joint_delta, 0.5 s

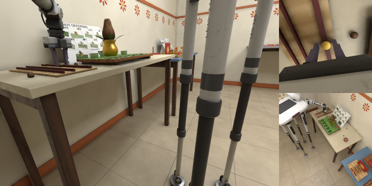R joints -39 92 98 107 96 76 -46, 737 -129 809, 12 -5 -99, -39 -92 0, 40. Torso joints 598. Base. Camera 243 496 866, 15 -93 -33, -99 -14 -5

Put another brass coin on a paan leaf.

R500500500502501500498482 B500500500
